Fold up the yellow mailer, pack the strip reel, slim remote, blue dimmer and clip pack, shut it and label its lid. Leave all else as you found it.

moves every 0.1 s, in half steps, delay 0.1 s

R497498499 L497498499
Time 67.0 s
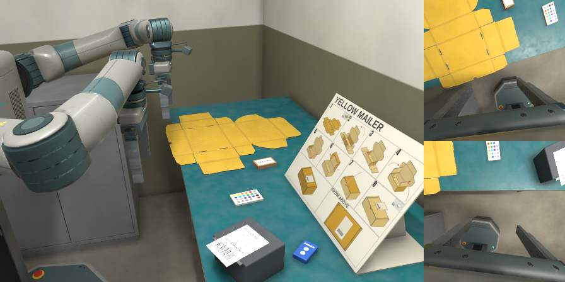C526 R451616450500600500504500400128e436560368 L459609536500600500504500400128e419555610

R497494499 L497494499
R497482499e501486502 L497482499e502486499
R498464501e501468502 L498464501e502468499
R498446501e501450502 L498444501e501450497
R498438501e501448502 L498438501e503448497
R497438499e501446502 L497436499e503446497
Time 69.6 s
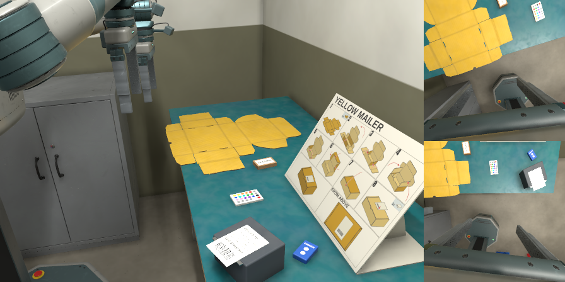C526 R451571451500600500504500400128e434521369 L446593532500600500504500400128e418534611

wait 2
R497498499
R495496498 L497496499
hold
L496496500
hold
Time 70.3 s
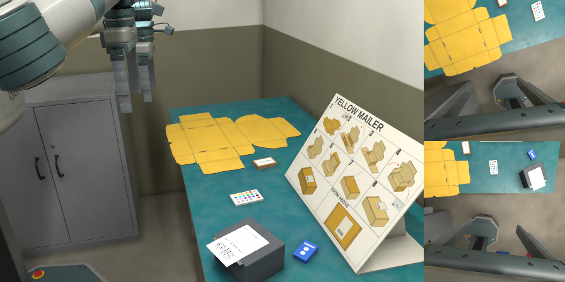C526 R450570450500600500504500400128e434520369 L446593532500600500504500400128e418534611

hold
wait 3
R493500503503502501500
R487502505504504505500
R478504509508508510500
R471506513509510513500e498506494
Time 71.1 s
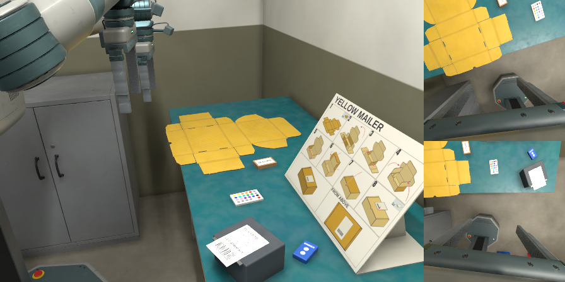C526 R449571451499600501502501400128e434521369 L446593532500600500504500400128e418534611

R464506518512514519500
R459504520513518523500
R450502526517522528500e497518486
R445500530519524531500e495520482
R438496535520528535500e493516481
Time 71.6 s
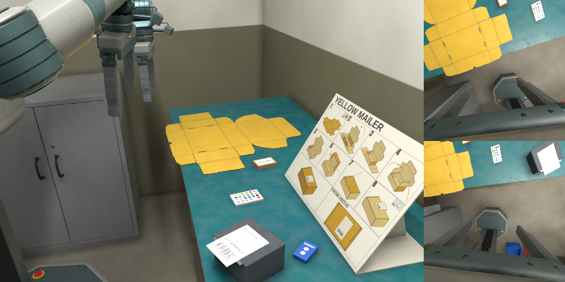C526 R442572455484598512490510401128e433523366 L446593532500600500504500400128e418533611

R435490536520532541500e493520481
R432482541521536548500e491524478
R429472544520540552500e491526476
R433462547520544559500e491532476
R435450549520546563500e487530471
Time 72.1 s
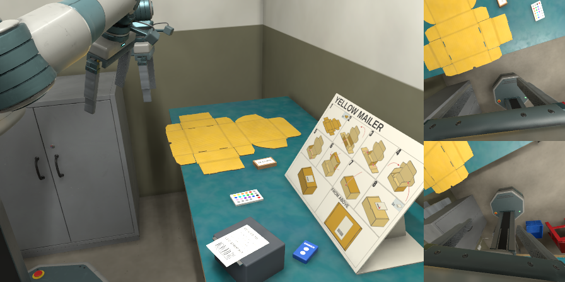C526 R428569463461586532462516409128e431527361 L446593532500600500504500400128e418534611

R442438550518550570500e487534471
R451426551516552575500e483532468
R464414550515554582500e484536470
R480404548512556587500e481536469
R500396545511558594500e478538466
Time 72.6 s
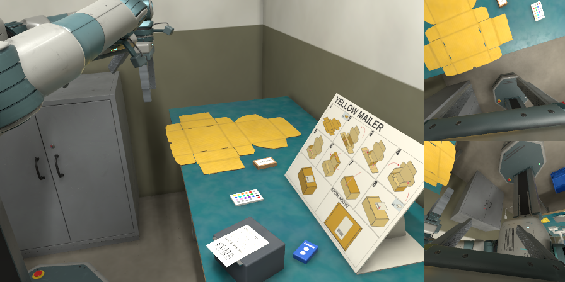C526 R418555474441554559428496431128e427533355 L446593532500600500504500400128e418533611

R522390541507558602500e480538469
R543390535505556607500e476536466
R568392527505556614500e477536468 Le500496500
R592398522503556619500e474536467
R616408517503554625500e476530471
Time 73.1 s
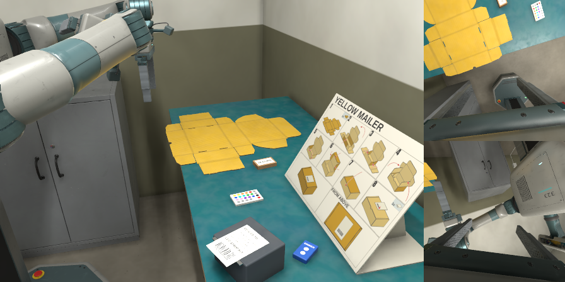C526 R425533482448508585429441462128e422539348 L446593532500600500504500400128e418533611

R635426516501554630500
R648450516499552631500
R649472520496548628500
R640500523495544620500
R625522529491542611500
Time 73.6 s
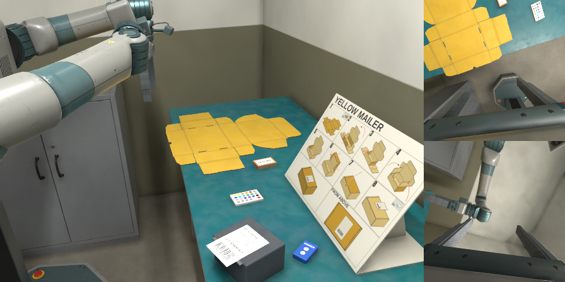C526 R454521485491479597495403478128e420542345 L446593532500600500504500400128e418533611

R608542531488540601500
R590556532486538596500
R575568527481538591500
R564578520480540587500
R555586509479540585500
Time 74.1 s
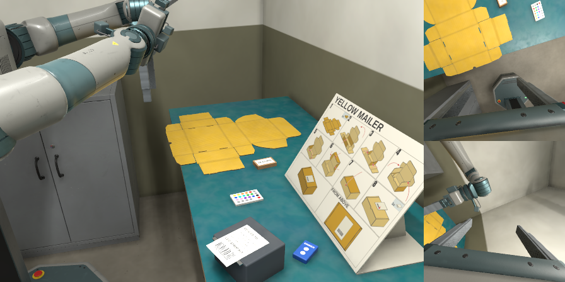C526 R475531491529495596556420479128e423538349 L446593532500600500504500400128e418534611

R544592496479542585500 L497498499499500498500
R537594479479544585500
R526596467479548585500
R515594451480550583500
R507588440480552581500
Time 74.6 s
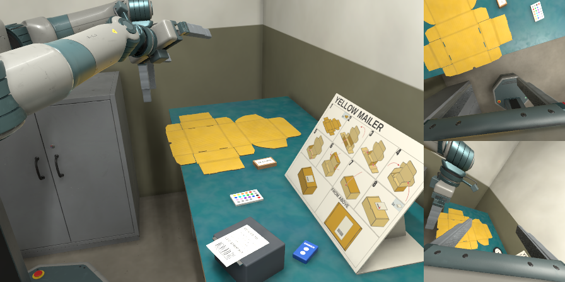C526 R484551488548532581585462464128e425531353 L446593531501600500504500400128e418534611

R494582429481554578500
R482574421480556576500e505464513
R470566417481556572500e504468511
R461554414479556568500e504470509
R450546414480554564500e500466511 L498500501
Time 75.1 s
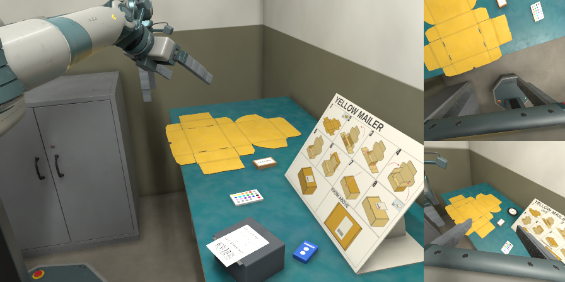C526 R482567473548568556575502434128e425524355 L446593531500600500504500400128e418533611

R442536415478552560500e497464510
R436526418479550555500e497468510
R433518421477546552500
R431510426477542545500
R432502430477538541500
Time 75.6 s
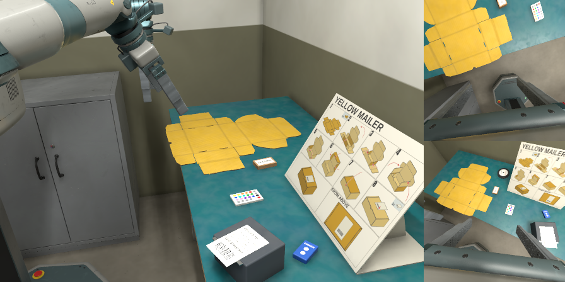C526 R470574456530591530542515410128e424518356 L446593532501600500504500400128e418533612

R432496436478534537500
R437490443480532531500e499482509
R442488450481528529500e501486508
R449488456482524524500e503490507
R455486462485520521500
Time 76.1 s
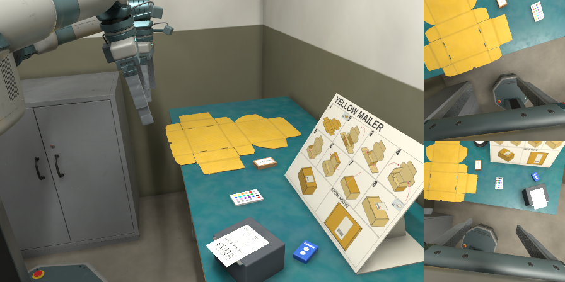C526 R457573443512599511516509402128e423513356 L446593532501600500504500400128e418533612

R460486468486516518500
R467488474488512513500
R473490480491510510500
R482492486494506507500
hold
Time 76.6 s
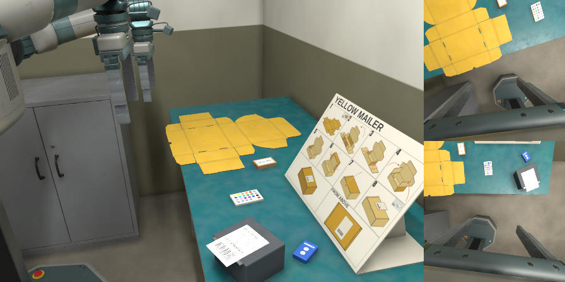C526 R450571438501600501505501400128e422511357 L446593532501600500504500400128e418533612

R494498496
hold
hold
R497498499
hold
B503506503
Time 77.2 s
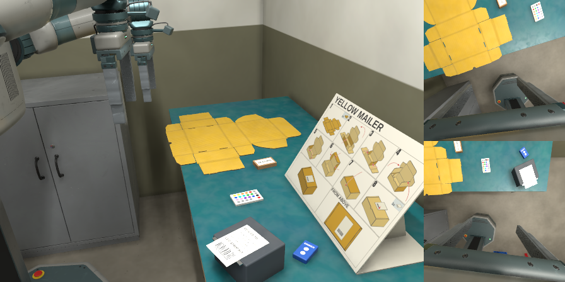C526 R450571437500600500504500400128e422511356 L446593532501600500504500400128e418533612

B509517509
B516529516
B522540521
B527549526
B530555529
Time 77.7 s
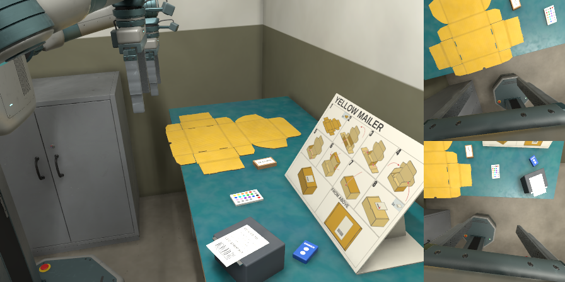C526 R460571460500600501510501400128e437511379 L451593555501600500510500400128e418533633

B531558532
B531558532
B530556530
B527550527
B523542523
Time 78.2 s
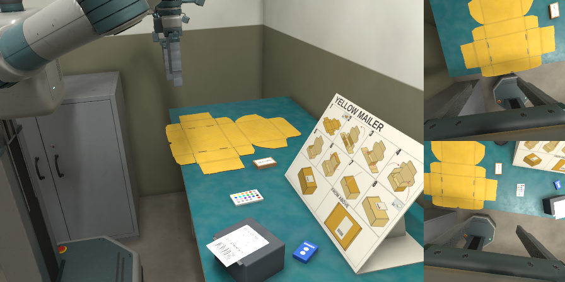C526 R475571505500600500520500402128e461510421 L456593598501600500520500402128e415533672

B517532518
B511520511
B504508505
hold
hold
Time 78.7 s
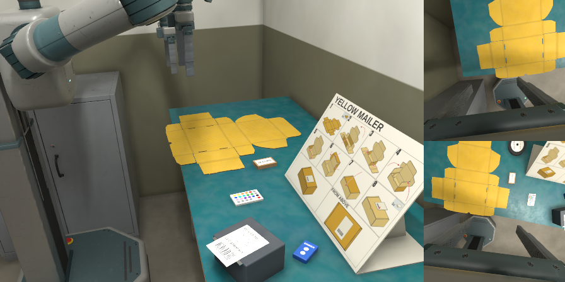C526 R478571519500600500524500403128e467511435 L456593612501600500524500403128e412533684

hold
hold
hold
hold
hold
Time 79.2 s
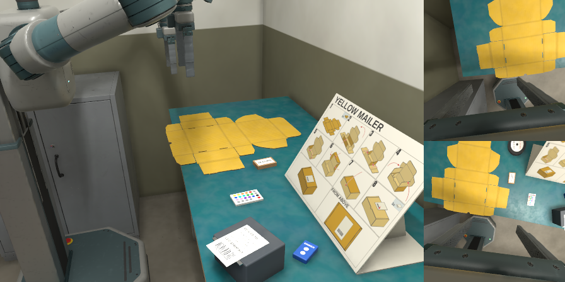C526 R479571520500600500524500403128e467511435 L456593612500600500524500403128e412533684

hold
hold
hold
hold
R519530516500500500460 L530526512500500500460
R541562534502500499460 L562552521500500500460
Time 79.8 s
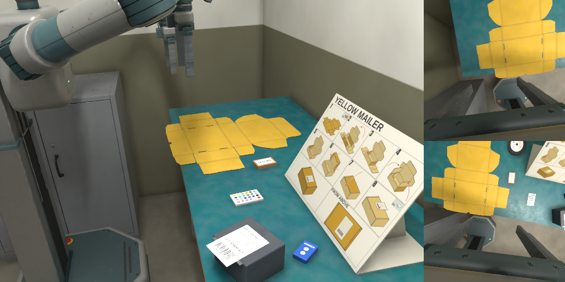C526 R478571519500600500524500403128e468511435 L456593612501600500524500403127e412533684

R559592548503500501460 L590576532500500500460
R566600554504500500460 L599584535500500500460
R566600554504500500460 L599586535500500500460
R563598553504500499460e534554555 L597584535501500497460
R563598553504500499460 L597582533501500497463
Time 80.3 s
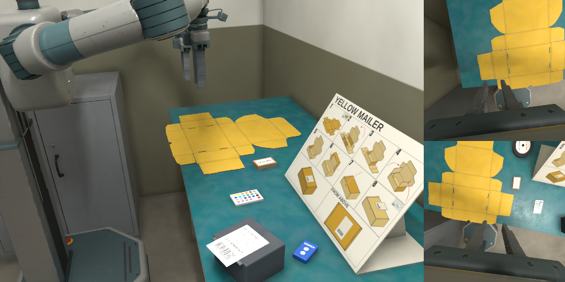C526 R491589529499600502524502403030e475522445 L474608618499600500524500403023e418544681

R563598553504500499486 L599582535e538538466
R565600552 L599584535
R565600552504500499500 L599586535
R565598552506500498500 L591592531
R565598552e520564563 L577602526
